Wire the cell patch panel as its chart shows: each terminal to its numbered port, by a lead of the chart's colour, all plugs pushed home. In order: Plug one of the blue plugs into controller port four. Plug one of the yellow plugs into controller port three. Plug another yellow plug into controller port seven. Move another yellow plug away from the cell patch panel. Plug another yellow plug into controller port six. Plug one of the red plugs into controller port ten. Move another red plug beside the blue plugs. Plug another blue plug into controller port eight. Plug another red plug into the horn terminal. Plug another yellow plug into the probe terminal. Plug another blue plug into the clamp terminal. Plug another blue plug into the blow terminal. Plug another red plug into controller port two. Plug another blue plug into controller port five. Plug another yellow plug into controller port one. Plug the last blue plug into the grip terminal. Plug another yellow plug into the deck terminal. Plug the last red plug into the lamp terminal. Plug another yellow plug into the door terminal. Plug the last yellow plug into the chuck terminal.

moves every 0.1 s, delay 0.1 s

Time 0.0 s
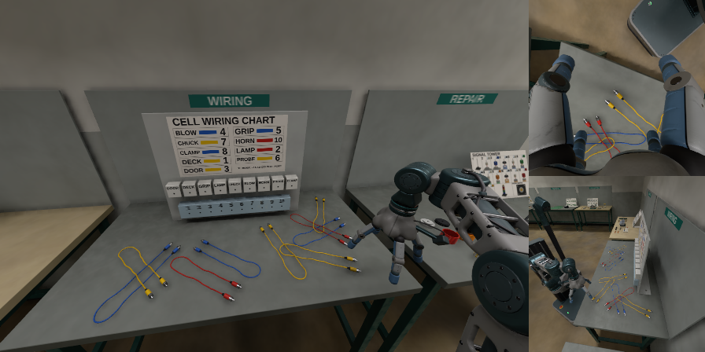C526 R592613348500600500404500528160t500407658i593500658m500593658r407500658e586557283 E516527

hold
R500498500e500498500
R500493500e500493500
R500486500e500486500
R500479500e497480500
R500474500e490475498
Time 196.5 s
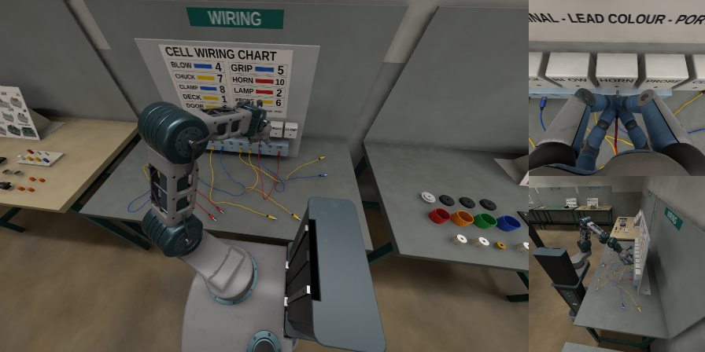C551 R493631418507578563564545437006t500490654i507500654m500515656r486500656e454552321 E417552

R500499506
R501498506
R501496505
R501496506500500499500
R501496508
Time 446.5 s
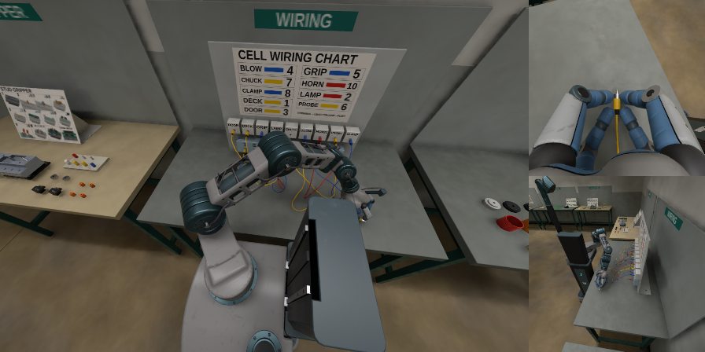C551 R601670335552581473417541463022t500479658i521500658m500521658r480500657e507583337 E417552

R501511500r501500500
R500510499i498500500m500498500
hold
R499502500
hold
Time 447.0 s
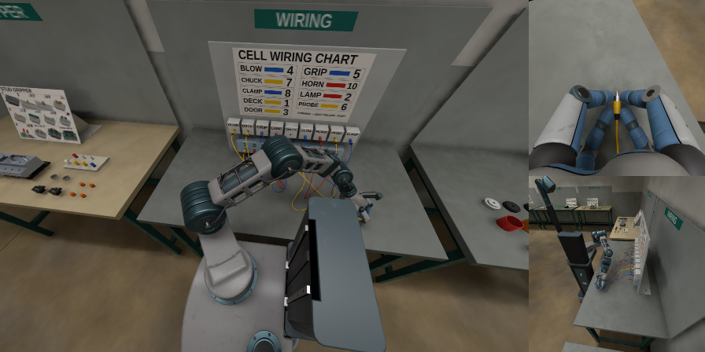C551 R602676335553580472417542463021t500480658i520500658m500520657r480500657e509587338 E417552

Rt500506500i495500500m500495500r505500500
Rr499500500
R500501500t500506500i494500500m500495500r499500500
Rt500503498i496500498m500495498r505500498
Rt500509494i486500492m500485492r518500492
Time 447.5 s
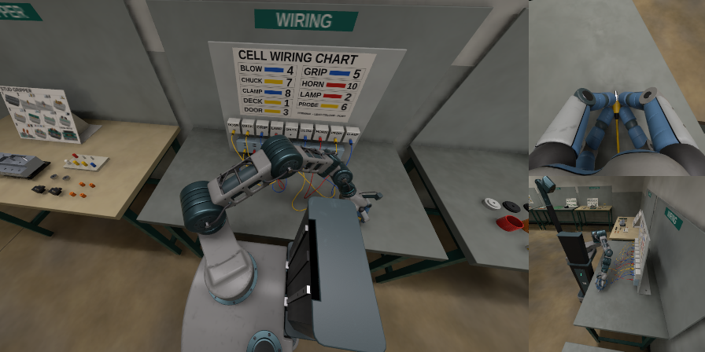C551 R601676335553580472417542463013t500486658i516500658m500518658r479500658e509586338 E417552

Rt500515491i478500486m500475485r528500486
R501501500t500518489i473500481m500469479r534500479
Rt500517489i474500481m500468477r534500477
Ri474500481m500468477r534500477
hold
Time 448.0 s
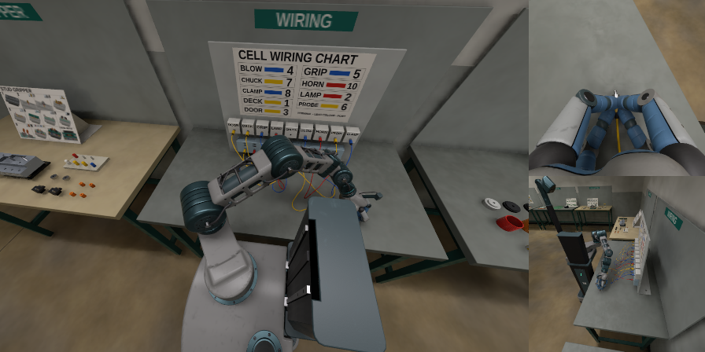C551 R602676335553580472417542463003t500492654i509500654m500514657r483500657e509587338 E417552

hold
hold
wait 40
R500496500
R499491500
R499483500
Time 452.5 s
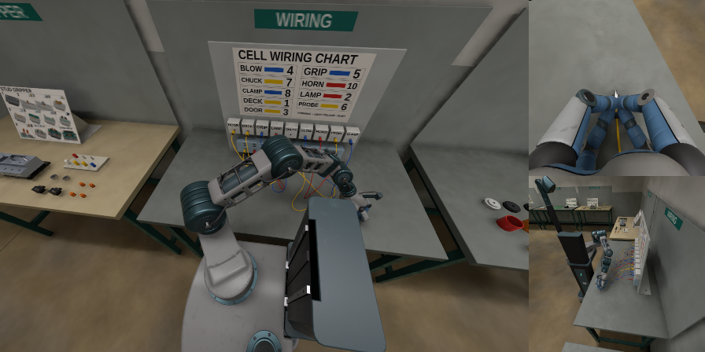C551 R601675335553580472417542463003t500492654i509500654m500514656r483500657e509586338 E417552

R499476501500499501500
R496468503500496503500
R491461507500492505500
R481459513501486508500
R473460519501481511500
